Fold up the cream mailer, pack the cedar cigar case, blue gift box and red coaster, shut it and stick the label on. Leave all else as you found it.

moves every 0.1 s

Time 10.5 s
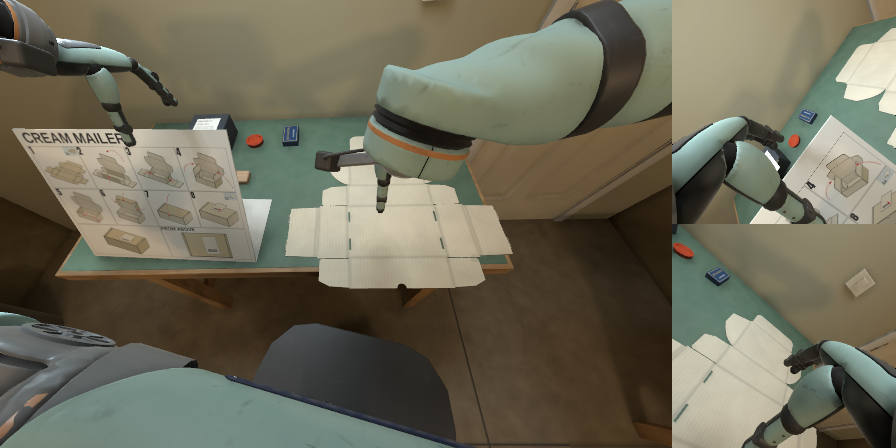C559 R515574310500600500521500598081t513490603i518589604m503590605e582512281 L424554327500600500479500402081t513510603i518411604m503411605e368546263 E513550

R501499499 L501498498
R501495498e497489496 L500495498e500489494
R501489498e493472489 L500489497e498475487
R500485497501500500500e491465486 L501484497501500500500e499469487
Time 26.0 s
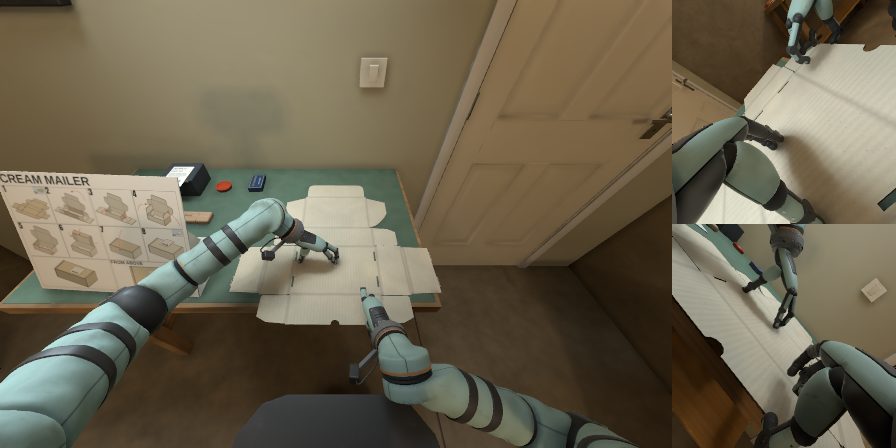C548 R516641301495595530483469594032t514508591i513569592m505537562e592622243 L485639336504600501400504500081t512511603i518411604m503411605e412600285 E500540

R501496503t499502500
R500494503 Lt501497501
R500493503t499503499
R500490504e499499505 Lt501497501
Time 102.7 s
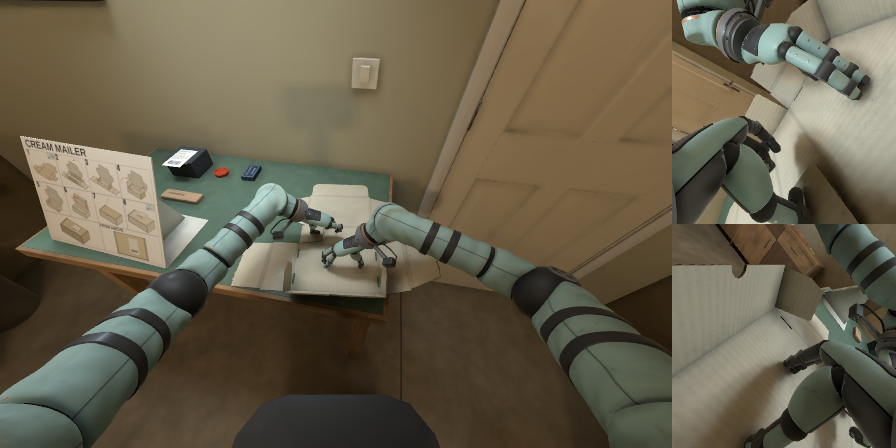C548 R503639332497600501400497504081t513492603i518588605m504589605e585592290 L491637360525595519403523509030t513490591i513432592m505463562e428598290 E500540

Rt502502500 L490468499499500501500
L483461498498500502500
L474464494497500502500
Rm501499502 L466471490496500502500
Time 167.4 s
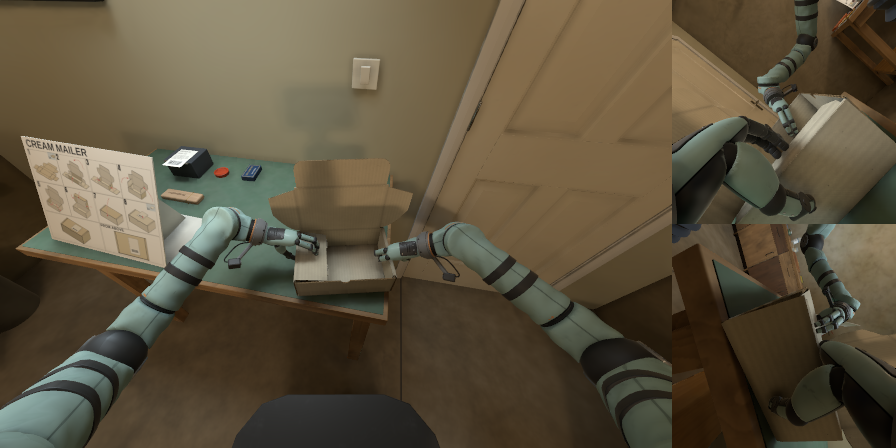C548 R532636336475588540403478486006t510531603i518549605m504550604e606602265 L477626333543590507410543500054t513493604i518427605m503427605e406610269 E500540

L504503502505498515500i499500500
L504504502506498516500t500495500i500505500m500502500
L504504502507498515500t499494500i500506500
L502505501507497514500t499493500i500506500m500503500
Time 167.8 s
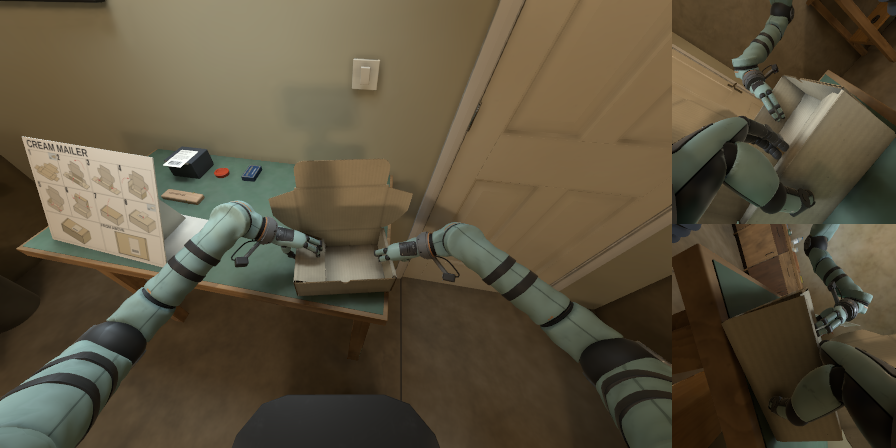C548 R532636337475588540403478486006t510531603i518549605m504550604e606602265 L477628334521596516402521500050t514490604i518429605m503428605e405607273 E500540

L501505500508497513500
L501506500508498512500t499493499i500504500m500503500
L501506500508498511500t499492499i500504500m500503500
L500505499508498510500t500491499i500505500m500503500
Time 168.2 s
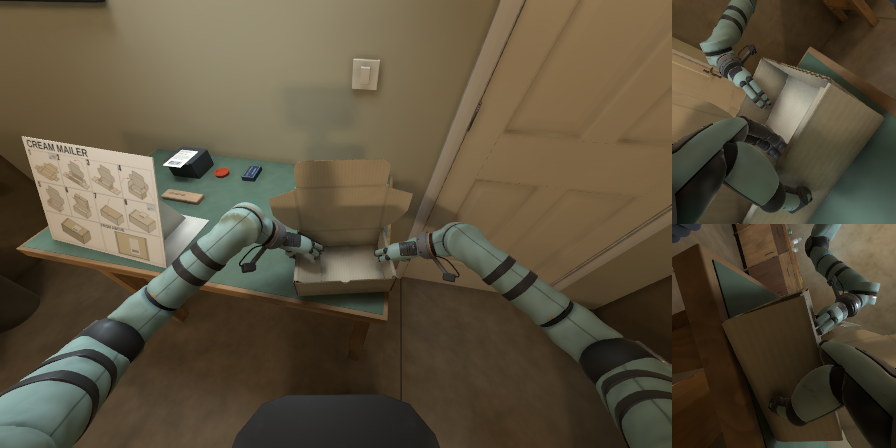C548 R532636337475588540403478486006t510531603i518549605m504550604e606602266 L477631334504596527400505498043t513487604i518432605m503431605e405606273 E500540

L500504499507498507500t500490499i500506500m500504500
L499503500505498504500t500489499i500507500m500504500
L499503500505499503500t501488498i500507499m500504499
L499502500505500502500t501487498i499508499m500504499
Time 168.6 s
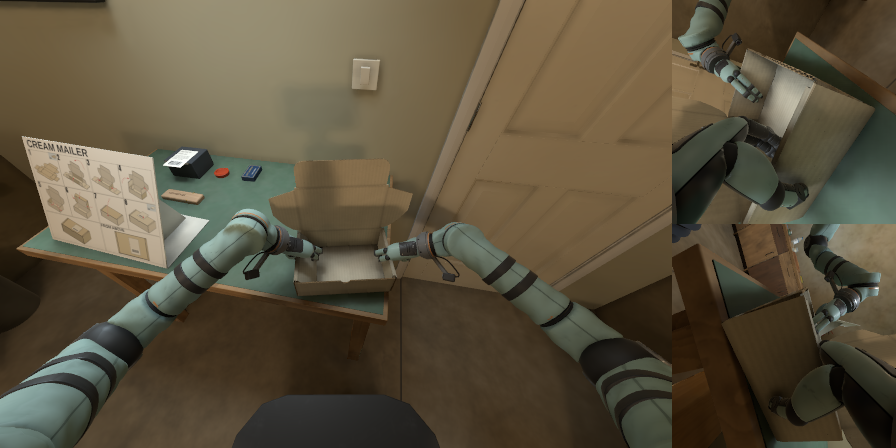C548 R532636337475588540403478486006t510531603i518549605m504550604e606602266 L476632334493593537400495495034t512482604i518436605m503436605e404607272 E500540

L498501500504501500500t502487497i499509498m500504499
L497501499503501497500t502486497i499509498
L497501499502502495500t502486497i500509498m500504500
L497500499502503494500t502486497i500509499
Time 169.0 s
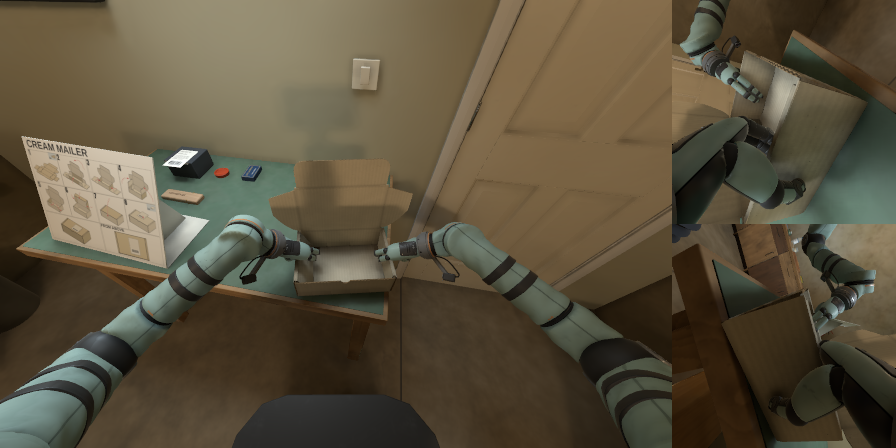C548 R532636337475588540403478486006t510531603i518549605m504550604e606602265 L475632334497591542400498496024t512477603i517440604m503440604e403609268 E500540

L498499499501503494500t502486496i500510498m500504499
L498500499501503494500t502486496i500511498m500504499
L498499500501503493500t502485495i500511497m500504499e499506491
L498499500500503494500t503484495i500513496m500504499
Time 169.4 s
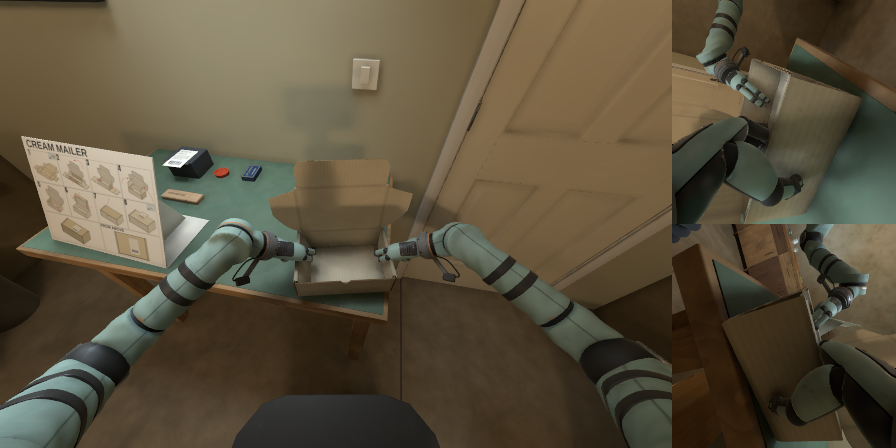C548 R532636336475588540403478486006t510531603i518549605m504550604e606602265 L474632334507589544400508501018t512473603i518442605m503444604e401610264 E500540

L498499500500503494500t503484495i499514496m500504499
L498499500500503494500t503483494i499515495m500505499
L498499500500503495500t503482494i499516495m500506499
L498499500500502496500t503481493i500517494m500507498
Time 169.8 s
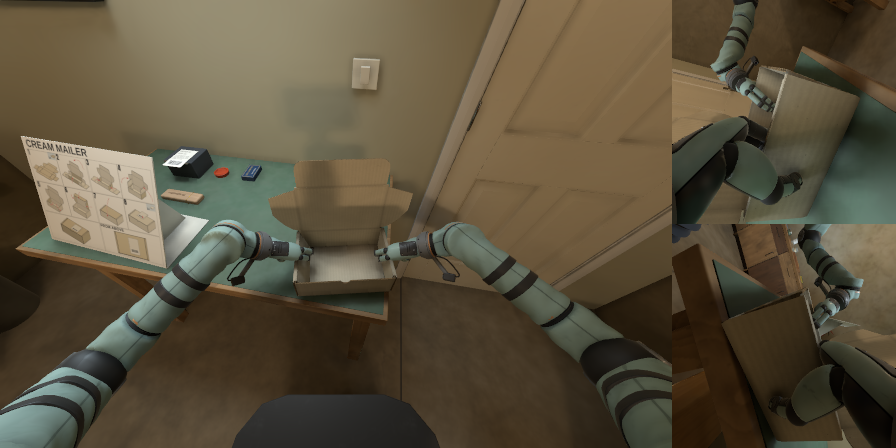C548 R532636336475588540403478486006t510531603i518549605m504550604e606602265 L473631334517588544401516505015t513471603i517442605m503444604e400611262 E500540

Li500519494m500508497
Lt503481492i499520493m501509496
Lt503480491i499521492
hold
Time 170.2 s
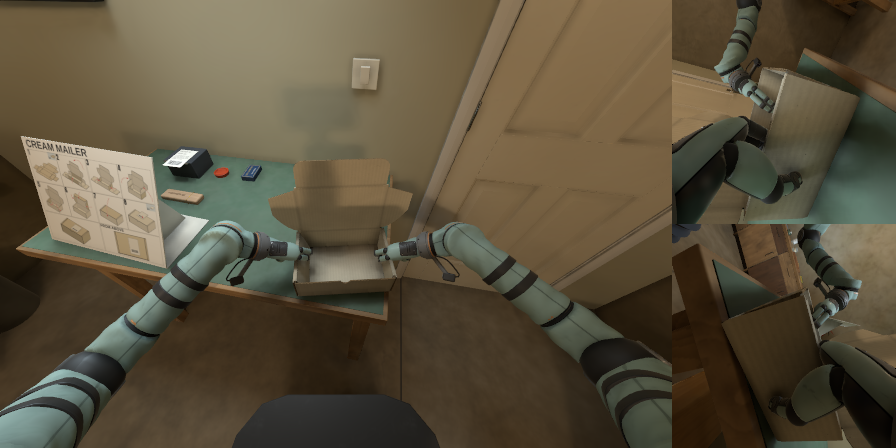C548 R532636336475588540403478486006t510531603i518549605m504550604e606602265 L473631334518588543402518506015t513470603i517443605m504444604e400611262 E500540

Lt503478490i500522492m500510496
L499499500t502479491i499520492
L499501499500501499500t502482493i498518494m500509497
L498503500500501498500t501484494i498516495m500508497
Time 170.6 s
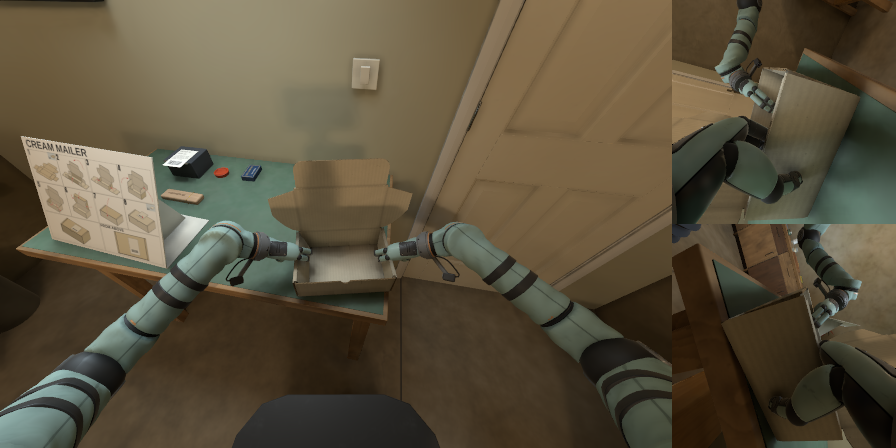C548 R531636336475588540403478486006t510531603i518549605m504550604e606602265 L472632334519588544402518506014t513470603i518442605m504444604e400611262 E500540

L497505500499501498500t502486495
L497506500499501498500t502487496m500508497
L496508501499501498500t502489497i499516495
L496509501499501499500i499515496
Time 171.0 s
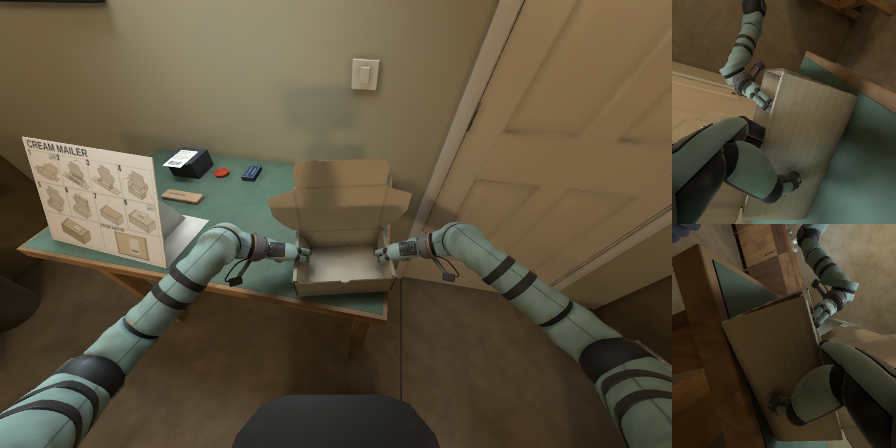C548 R531636337475588540403478486006t510531603i518549605m504550604e605602266 L472632334523587543403522507015t512469602i518441606m503443605e399612261 E500540

Lt502487495m501506498
Li500515496
Lt503489496
hold
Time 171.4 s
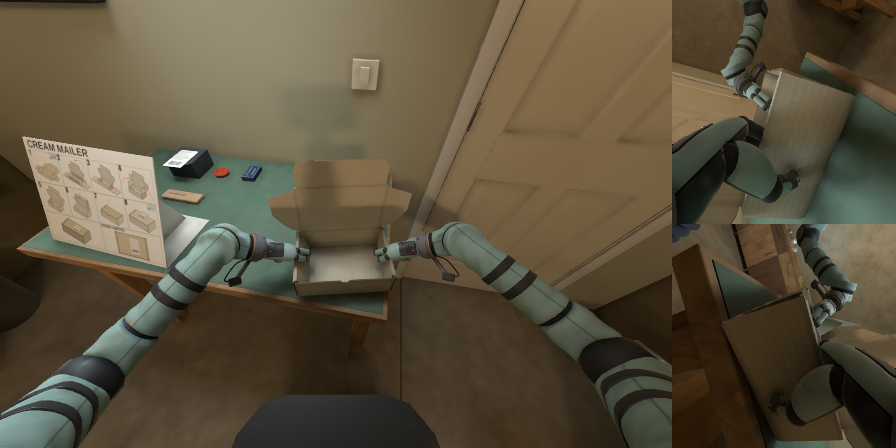C548 R531636337475588540403478487006t510531603i518549605m504550604e605602266 L472632334524587543403523508015t512468602i517439606m503441605e399612261 E500540

hold
L498509501
L498511501
L498511500498500502500
L498511500
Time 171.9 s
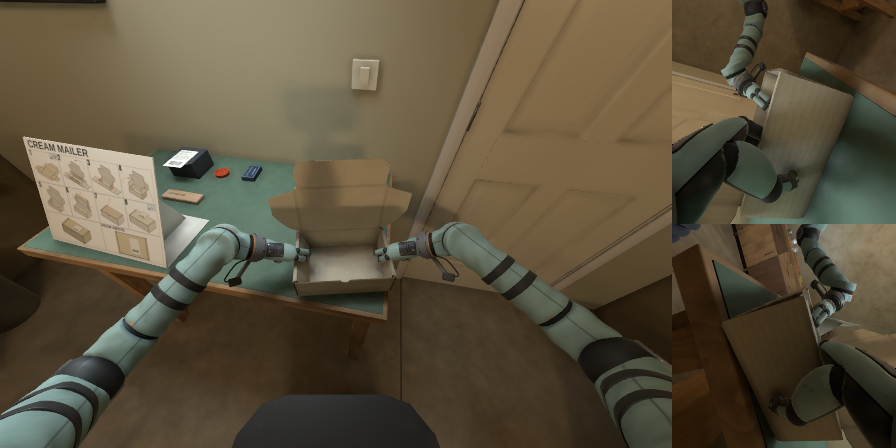C548 R531636337475588540403478487006t510531603i518549605m504550604e605602266 L472633334524587542403523508015t511467602i517439606m503441605e399612261 E500540

L498512501
hold
L498512501498500503500
hold
L497512500498500504500
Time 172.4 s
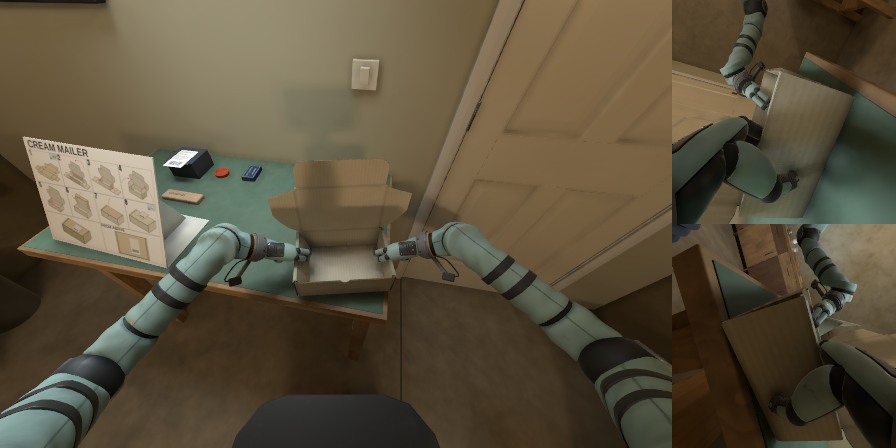C548 R531636337475588540403478487006t510531603i518549605m504550604e605602266 L471633334523588542403522507015t511467601i516439606m503440605e399612261 E500540

L496512500499499505500
L496512501499499505500
L495512501499499506500
L495513501499498506500
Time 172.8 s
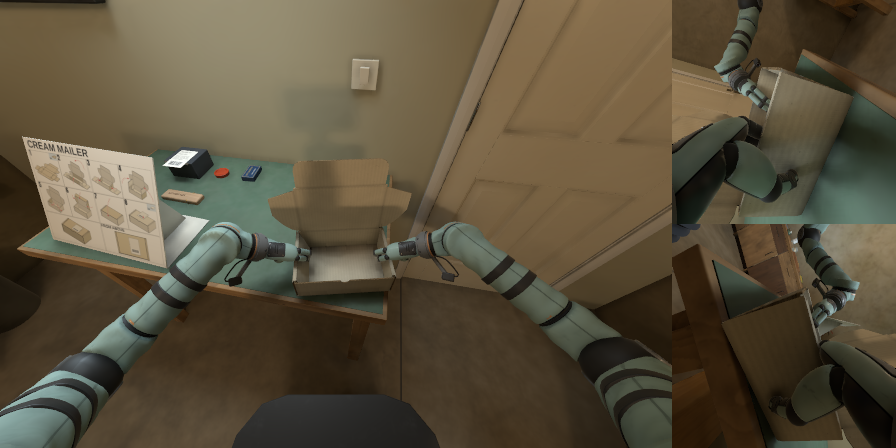C548 R531636337475588540403478487006t510531603i518549605m504550604e605602266 L471633334519589542402518505016t511466601i516438606m503439605e399611262 E500540

L494513501499498506500
L494512501498499506500
L493513501498499505500
L493513501499499504500
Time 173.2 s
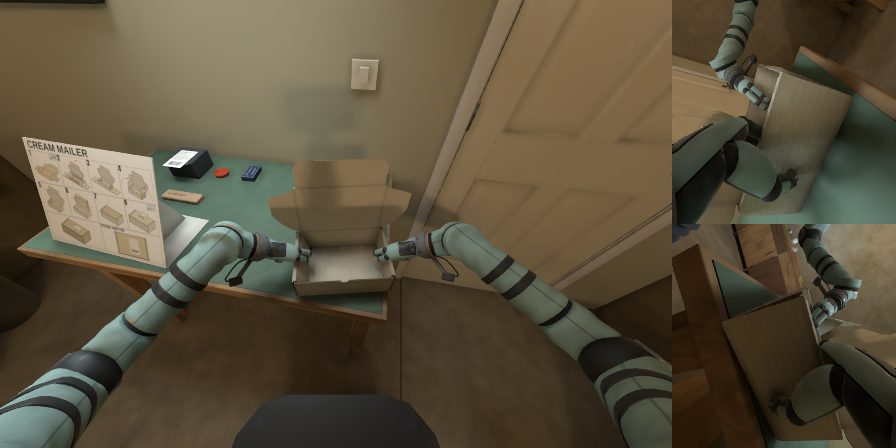C548 R531636337475588540403478487006t510532603i518549605m504550604e605602266 L471633334515589542401515503016t511465601i516436606m503438605e398610263 E500540

hold
hold
L495508501499499505500t503495499i501517497m500510499
L496505501499498506500t503497500i501515497m500509499
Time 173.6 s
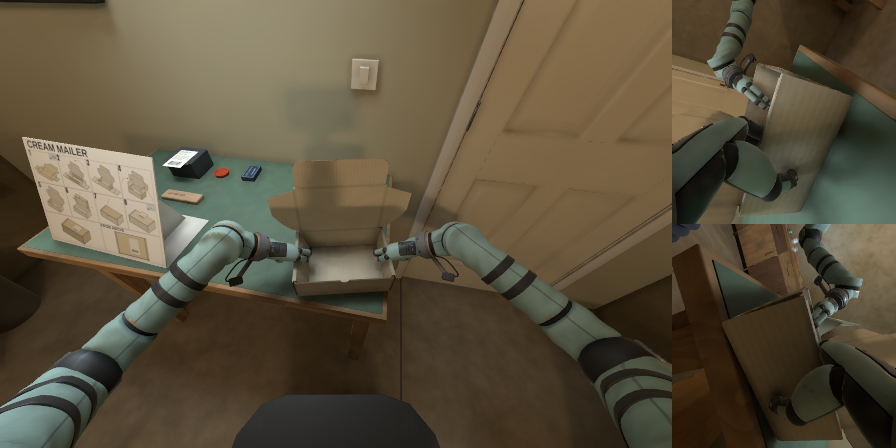C548 R531636337475588540403478487006t510532603i518549605m504550604e605602266 L471632334513590542401513503016t511466602i516437606m503438605e398610263 E500540

L496505501499498507500t502498500
L496505502499498507500t502499500i501513498m501508499
L496505502499498507500m501507499
L496504502499498506500t502499500i501512498
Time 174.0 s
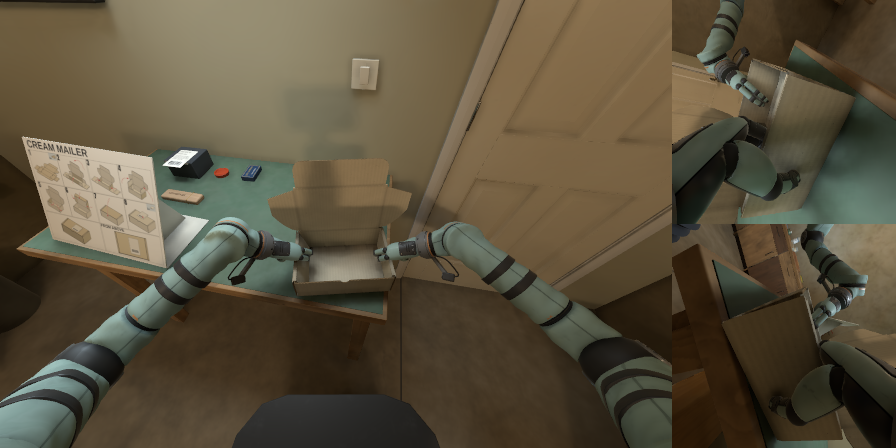C548 R531636337475588540403478487006t510532603i518549605m504550604e605602266 L471632334505591542400506500017t512468603i517437606m503439606e399609265 E500540

L496504502499498506500t501499500
L496505502499498506500i500511498
L496504502499498506500t501499499m500506499
L495504503500498505500
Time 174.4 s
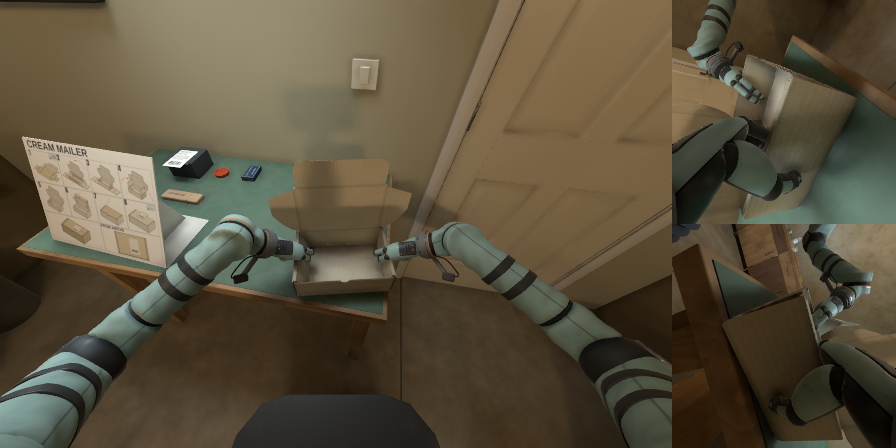C548 R531636337475588540403478487006t510532603i518549605m504550604e605602266 L471632334499591541400500498018t513469603i517438606m504440605e399608268 E500540

L495505503500498504500m500505499
L495505502
Lt500499500i500510499
hold
Lt500496499i500512498m500506499
L495503502500500501500t501486495i500518496m500509498
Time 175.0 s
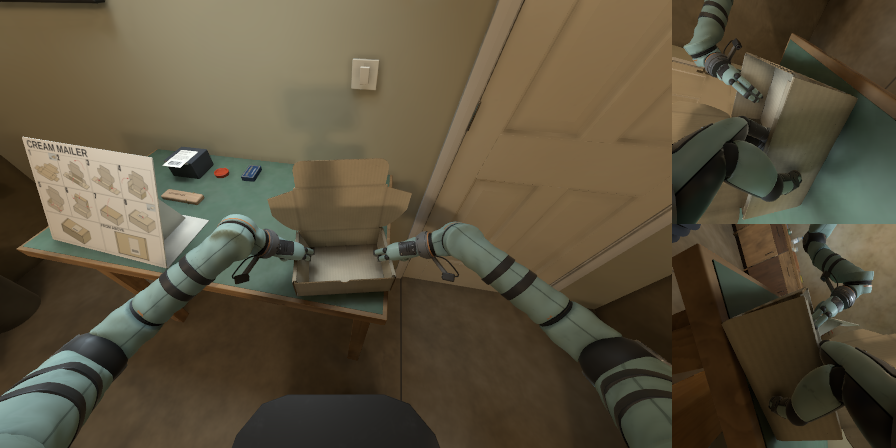C548 R531636337475588540403478487006t510532603i518549605m504550604e605602266 L471632334497591541400498497018t513469603i517438606m503440605e400607268 E500540

L496502502t503477488i499525492m500513496
L496502502500499500500i499525492
L496502503500500499500m500513496
L495501503500501498500t502479489
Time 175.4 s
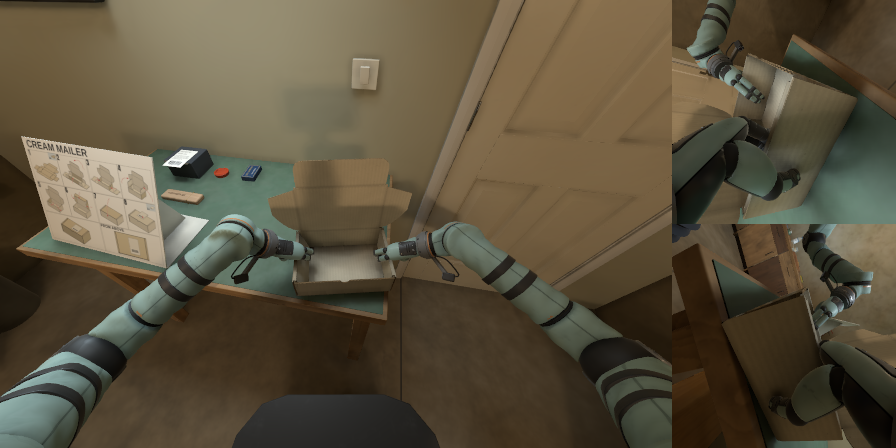C548 R531636337475588540403478487006t510532603i518549605m504550604e605602266 L472631334500591542400501498015t513467602i516439606m503440605e399607267 E500540

L495501502500502496500m501513496
L495501501501502494500
L496501501501502494500
L496500501500502494500
